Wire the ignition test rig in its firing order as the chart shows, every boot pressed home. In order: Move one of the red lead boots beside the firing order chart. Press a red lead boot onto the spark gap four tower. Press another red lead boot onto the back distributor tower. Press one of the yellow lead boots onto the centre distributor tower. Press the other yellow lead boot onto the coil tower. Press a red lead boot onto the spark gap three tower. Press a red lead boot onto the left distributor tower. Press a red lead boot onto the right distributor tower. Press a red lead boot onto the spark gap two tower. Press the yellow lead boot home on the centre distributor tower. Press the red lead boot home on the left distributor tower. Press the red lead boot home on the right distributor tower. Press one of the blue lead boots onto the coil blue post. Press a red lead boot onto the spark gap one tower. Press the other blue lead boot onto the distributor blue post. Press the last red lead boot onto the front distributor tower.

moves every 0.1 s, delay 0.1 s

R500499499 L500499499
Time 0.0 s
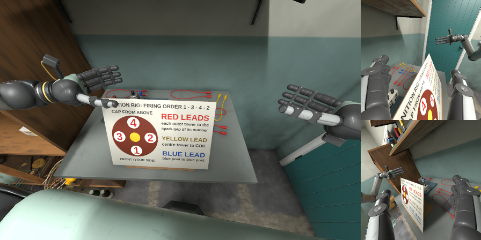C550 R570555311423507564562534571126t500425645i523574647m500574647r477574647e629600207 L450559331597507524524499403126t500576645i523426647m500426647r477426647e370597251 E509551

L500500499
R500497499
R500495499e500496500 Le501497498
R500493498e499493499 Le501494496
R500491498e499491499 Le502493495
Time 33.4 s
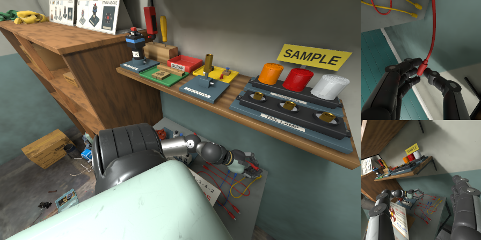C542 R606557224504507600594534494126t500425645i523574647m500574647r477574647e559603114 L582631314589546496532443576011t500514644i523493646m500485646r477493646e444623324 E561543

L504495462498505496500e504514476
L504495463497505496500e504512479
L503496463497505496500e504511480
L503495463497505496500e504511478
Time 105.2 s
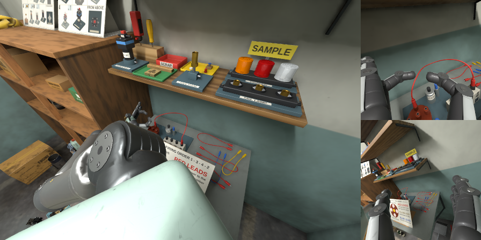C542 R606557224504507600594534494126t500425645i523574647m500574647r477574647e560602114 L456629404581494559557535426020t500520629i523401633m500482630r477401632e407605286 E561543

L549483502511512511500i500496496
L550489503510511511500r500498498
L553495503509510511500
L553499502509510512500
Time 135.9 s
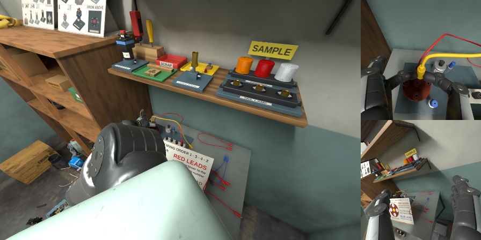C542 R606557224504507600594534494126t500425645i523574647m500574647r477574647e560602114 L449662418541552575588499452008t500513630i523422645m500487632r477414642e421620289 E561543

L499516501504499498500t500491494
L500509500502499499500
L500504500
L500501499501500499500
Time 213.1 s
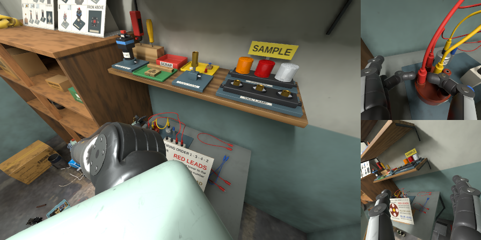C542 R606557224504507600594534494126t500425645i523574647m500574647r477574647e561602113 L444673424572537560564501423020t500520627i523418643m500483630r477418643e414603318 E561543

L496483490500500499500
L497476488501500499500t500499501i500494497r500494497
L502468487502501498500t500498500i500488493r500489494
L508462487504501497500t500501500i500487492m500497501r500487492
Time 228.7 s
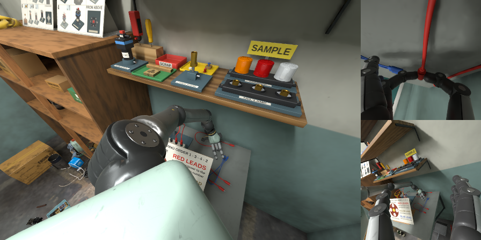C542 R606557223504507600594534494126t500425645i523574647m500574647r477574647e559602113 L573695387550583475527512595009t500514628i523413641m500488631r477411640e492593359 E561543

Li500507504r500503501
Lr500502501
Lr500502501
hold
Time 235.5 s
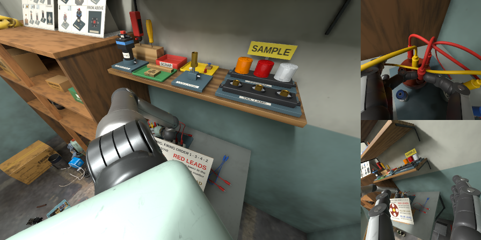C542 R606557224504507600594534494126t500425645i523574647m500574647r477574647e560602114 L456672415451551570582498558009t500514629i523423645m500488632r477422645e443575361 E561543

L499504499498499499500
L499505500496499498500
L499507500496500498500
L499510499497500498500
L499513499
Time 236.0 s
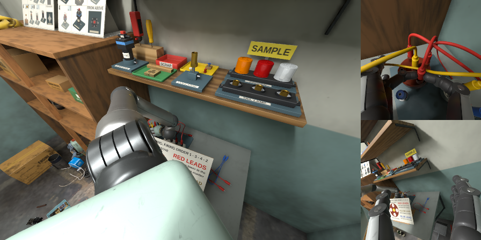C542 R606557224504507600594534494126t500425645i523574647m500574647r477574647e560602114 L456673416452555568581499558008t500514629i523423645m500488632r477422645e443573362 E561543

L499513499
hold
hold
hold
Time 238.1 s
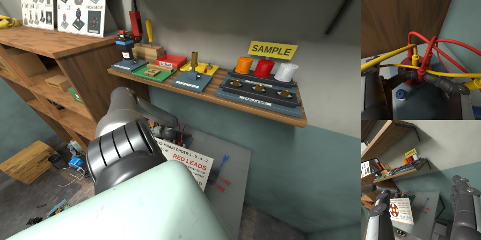C542 R606557223504507600594534494126t500425645i523574647m500574647r477574647e560602113 L456673415451554569581499558011t500515629i523409638m500487631r477406636e443573361 E561543

Lt500505500i500485488m500495499r500492493
Li500488489m500498500
L500500499i500492492m500500501
Lt500500501
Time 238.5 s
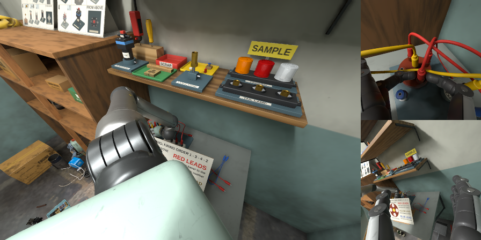C542 R606557223504507600594534494126t500425645i523574647m500574647r477574647e560602113 L456673415452554569581499558019t500520628i523394625m500483630r477398629e443573361 E561543

Lt500499501
hold
Lt500499500i500497497
hold
Li500498498
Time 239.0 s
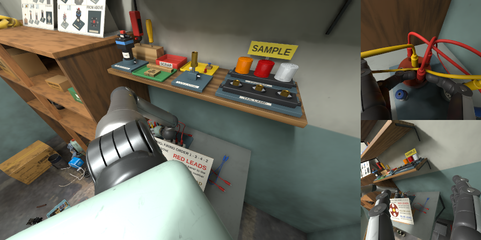C542 R606557223504507600594534494126t500425645i523574647m500574647r477574647e560602113 L456673415452554569581499558018t500519629i523394626m500483631r477398629e443573361 E561543

Li500500499
L499499498i500501501
Li500501501
Li500501500
Li500501501
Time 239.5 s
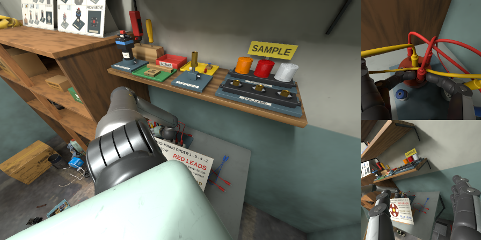C542 R606557223504507600594534494126t500425645i523574647m500574647r477574647e560602113 L456673415452554569581499558018t500519629i523396628m500483631r477398629e443573361 E561543

hold
L500498498t500501500i500499500m500499500
L504496497500499498500
L509493495500499495500
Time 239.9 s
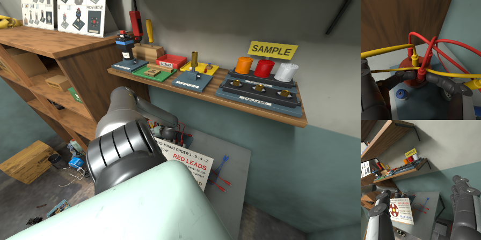C542 R606557223504507600594534494126t500425645i523574647m500574647r477574647e560602113 L457673414452555568581498559019t500519629i523397629m500482631r477398629e443573361 E561543

L516487493499499492500
L521482490499501490500t500501500m500499500
L525475487500505488500
L528470484501508487500t500501500i500499498m500499500
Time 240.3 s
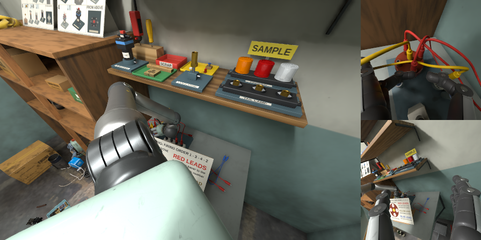C542 R606557223504507600594534494126t500425645i523574647m500574647r477574647e560602113 L466666411462562569581487557021t500520629i523398630m500482631r477398629e441565362 E561543

L532470480503508485500t500502500i500498498m500498500
L536473477505507484500t500501500i500497496m500499500
L540477476504504482500t500503500i500496495m500497500
L542481476502501481500i500494493
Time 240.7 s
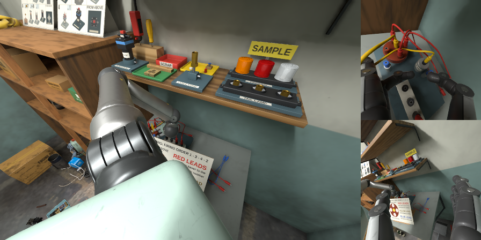C542 R606557223504507600594534494126t500425645i523574647m500574647r477574647e560602113 L482654402485564575581464547023t500521629i523403634m500480631r477398629e439553361 E561543

L544484476499500480500i500490489
L545488476496499480500i500488487
L547494478494497480500i500487486
L551502480492495480500i500487485
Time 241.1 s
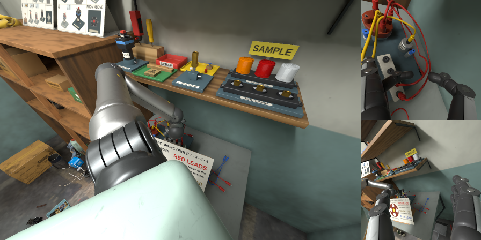C542 R606557223504507600594533494126t500425645i523574647m500574647r477574647e560602113 L502650393505568573568444547027t500523629i523400632m500478631r477398629e439551361 E561543

L550509486491492481500i500492491
L550516493491490481500i500499499
L547520497490489481500i500502502
L544522500488489481500e516527501
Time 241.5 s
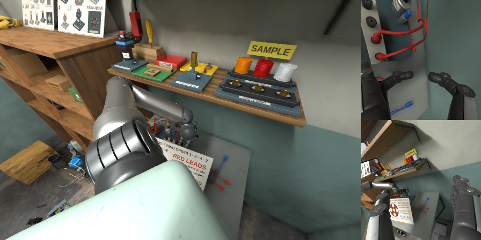C542 R606557224504507600594534494126t500425645i523574647m500574647r477574647e559602113 L523656389516574565543436563028t500523629i523397629m500478631r477398629e443567363 E561543

L538524505485488482500i500499499e514521501
L532525511483487484500i500499499
L524528516481485487500
L518530520480484489500
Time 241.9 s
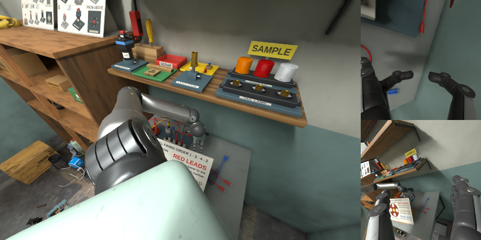C542 R606557223504507600594534494126t500425645i523574647m500574647r477574647e560602113 L538668394523584549513447584028t500524629i523399630m500478631r477398629e450577363 E561543

L509531524480485490500
L501532527480485490500i500498498
L490530528481486491500
L482527527483487492500
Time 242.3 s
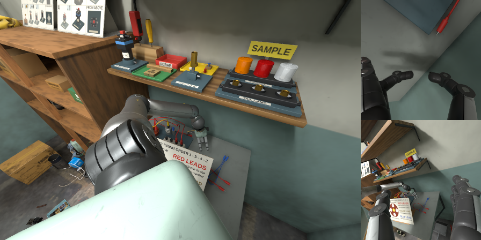C542 R606557223504507600594534494126t500425645i523574647m500574647r477574647e559602113 L539682404527592528487475596028t500524629i523399631m500478631r477398629e455584362 E561543

L478523525485489493500
L479520522486491493500
L479516521487492494500
L481513517489493495500
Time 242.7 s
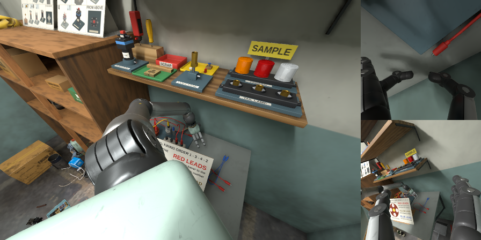C542 R606557223504507600594534494126t500425645i523574647m500574647r477574647e560602113 L531691414533594512471498596028t500524629i523399631m500478631r477398629e459588361 E561543

L485509513492495497500
L490506508494497498500
L494502503
hold
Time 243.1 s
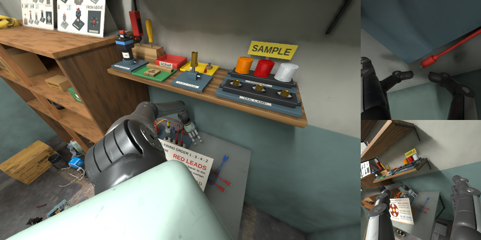C542 R606557223504507600594534494126t500425645i523574647m500574647r477574647e559602113 L526695418536593504466509594028t500524629i523399631m500478631r477398629e464591360 E561543

L499498499500500500500
hold
L500499499
hold
hold
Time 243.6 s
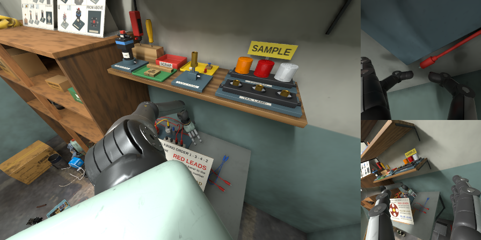C542 R606557223504507600594534494126t500425645i523574647m500574647r477574647e559602113 L526695418536593504466509594028t500524629i523399631m500478631r477398629e464591361 E561543

L496502500
L493505501
L492507502
L493507504
L496506506
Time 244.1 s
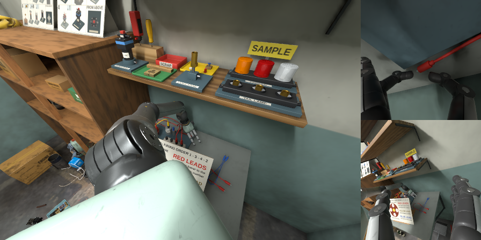C542 R606557223504507600594534494126t500425645i523574647m500574647r477574647e560602113 L524697419536593504466509594028t500524629i523399631m500478631r477398629e466592360 E561543

L500504506
L503503506
L502503506
L502503505m500501500
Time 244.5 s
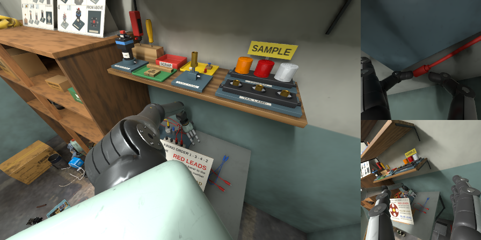C542 R606557223504507600594534494126t500425645i523574647m500574647r477574647e560602113 L524699423537593504467509594028t500524629i523399631m500478630r477398629e474594360 E561543

L501502505
hold
Lm500503501
hold
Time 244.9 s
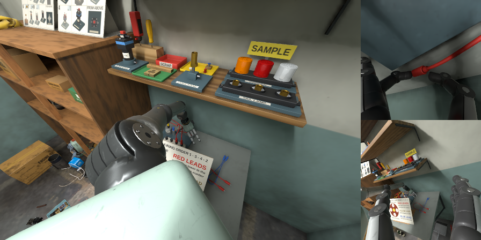C542 R606557223504507600594534494126t500425645i523574647m500574647r477574647e559602114 L525700424536593504467509594030t500524629i523399631m500476630r477398629e479594361 E561543

Lm500504501
hold
L498502501m500505501
hold
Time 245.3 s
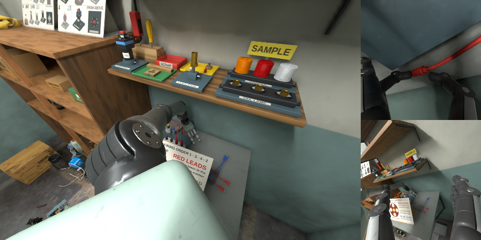C542 R606557223504507600594534494126t500425645i523574647m500574647r477574647e560602114 L525700424536593504467509594030t500524629i523399631m500476630r477398629e480594361 E561543

Lm500506501
hold
Lm500506500
Lm500506500
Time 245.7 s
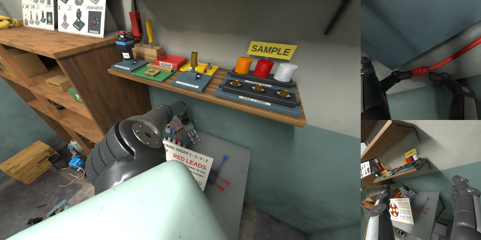C542 R606557224504507600594534494126t500425645i523574647m500574647r477574647e559602114 L525700425536593504467509594028t500524629i523399631m500478631r477398629e480594361 E561543

L498501498m500500499
L497500495m500498499
L495500494m500497500
L493501495t500501501
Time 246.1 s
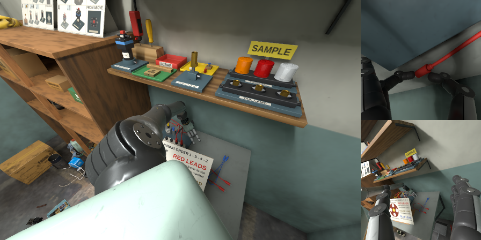C542 R606557223504507600594534494126t500425645i523574647m500574647r477574647e559602113 L524700424536593505466509594025t500523628i523399631m500480630r477398629e476594360 E561543

L493501498
L495502499
L497502499
Lt500502502
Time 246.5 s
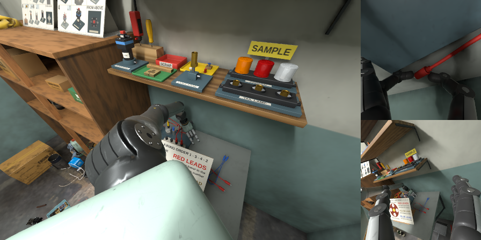C542 R606557223504507600594534494126t500425645i523574647m500574647r477574647e560602113 L523700424536593505466509594025t500522628i523399630m500479631r477398629e476594360 E561543

hold
hold
L497501498499498500500t500503503
L497500497497497499500i500497497
L496501497497497499500
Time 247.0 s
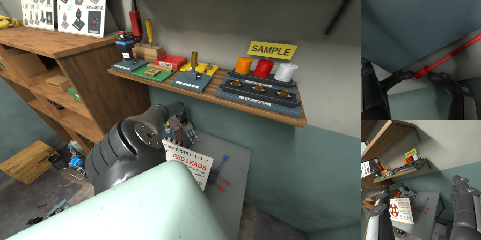C542 R606557223504507600594534494126t500425645i523574647m500574647r477574647e559602113 L523700424536593505465509593026t500522628i523399630m500479631r477398629e476594360 E561543

L496503498t500503502i500498498
hold
hold
hold
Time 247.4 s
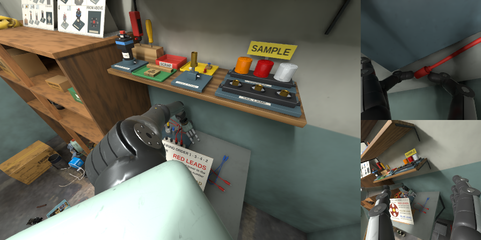C542 R606557223504507600594534494126t500425645i523574647m500574647r477574647e559602114 L523700424537593504463511592026t500522628i523399630m500479631r477398629e477594361 E561543

L496500497499499500500t500504503
L496498497
L496498498
hold
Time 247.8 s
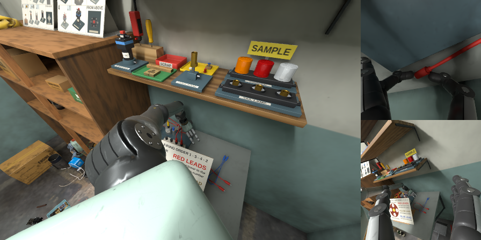C542 R606557223504507600594534494126t500425645i523574647m500574647r477574647e559602113 L522699424537593504463511592027t500524630i523399631m500479631r477398629e474594360 E561543

L499501498
L500503498t500502501
L500504498t500502501
L499505498t500502501
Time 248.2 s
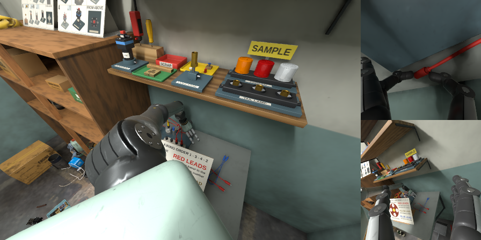C542 R606557223504507600594534494126t500425645i523574647m500574647r477574647e560602114 L522700424537593504462511592027t500524630i523399631m500479631r477398629e476594361 E561543

Lt500497500i500498498m500504500
Lt500496500m500505500
L500504496m500501500
Lt500497501i500498498
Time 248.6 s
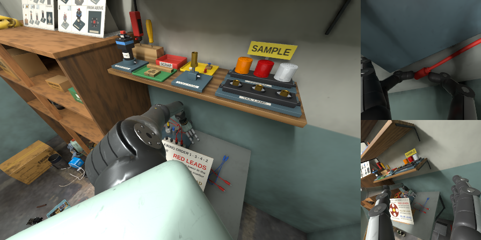C542 R606557223504507600594534494126t500425645i523574647m500574647r477574647e560602114 L522700425537593504462511592022t500521628i523399631m500482631r477398629e476594360 E561543

L500503495
Lt500498502
Lt500497501m500499500
hold
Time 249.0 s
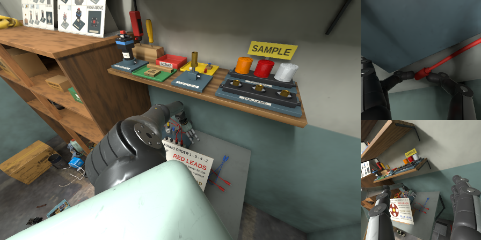C542 R606557223504507600594534494126t500425645i523574647m500574647r477574647e560602113 L522700425537593504462511592021t500519628i523399631m500480631r477398629e477594360 E561543

Lt500497501
hold
hold
Lt500498502
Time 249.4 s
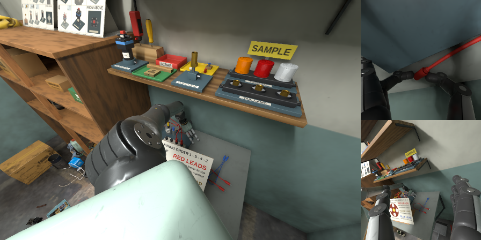C542 R606557223504507600594534494126t500425645i523574647m500574647r477574647e560602113 L522700424537593504462511592019t500516628i523400631m500479631r477398629e477594360 E561543

Lt500498501
Lt500501500i500498498m500505498
Lt500495497i500501500m500516492r500503503
Lt500489493i500504503m500524485r500506505
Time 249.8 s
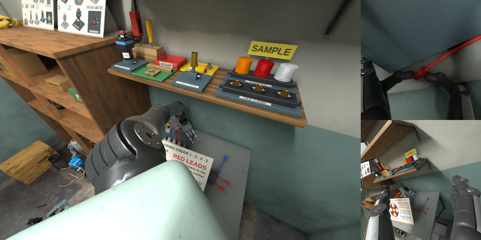C542 R606557223504507600594534494126t500425645i523574647m500574647r477574647e560602113 L522700424537593504462511592017t500515627i523400631m500481630r477398629e477594360 E561543

Lt500487492i500506505m500523485r500506505
Lt500486493i500507506m500521488r500506505
Li500507505m500521487r500506505
Lt500486493i500506505m500522486r500507505
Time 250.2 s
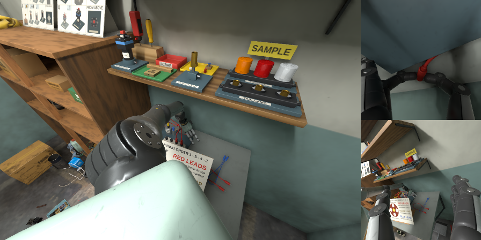C542 R606557223504507600594534494126t500425645i523574647m500574647r477574647e560602113 L522701423537593502463513592009t500513626i523404635m500486629r477404635e477594360 E561543

L499502499t500485492i500506504m500524484r500507505
Li500507505r500507504
L499501499i500507505r500507504
L499499501
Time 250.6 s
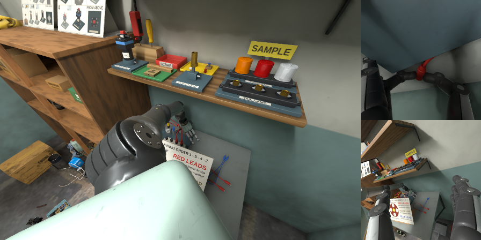C542 R606557223504507600594534494126t500425645i523574647m500574647r477574647e560602114 L522700423537593502463513592009t500512627i523406636m500485631r477412640e477594360 E561543

L498496501m500525482r500506503
L498491501
L498487501r500505502
L499484499
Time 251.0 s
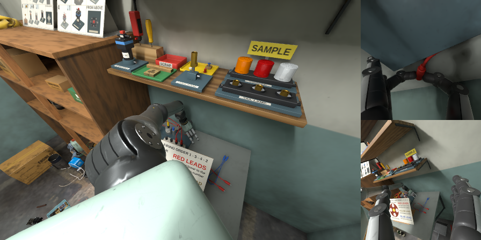C542 R606557223504507600594534494126t500425645i523574647m500574647r477574647e559602113 L522698423537593503462512592009t500511627i523411640m500485631r477419644e471592361 E561543

L499486498t500489493m500521486r500504502
Lt500493496i500501500m500516491r500505502
Lt500495497i500500499m500512493
Li500498499r500502501
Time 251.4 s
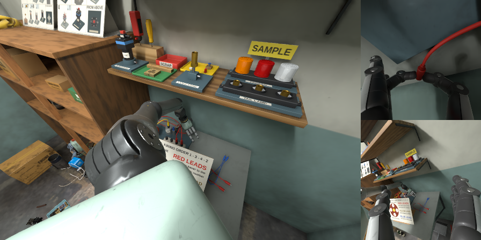C542 R606557223504507600594534494126t500425645i523574647m500574647r477574647e560602113 L522694423537593503463512592009t500512627i523415643m500485631r477424646e468591361 E561543

Lr500499500
hold
L499498499
hold
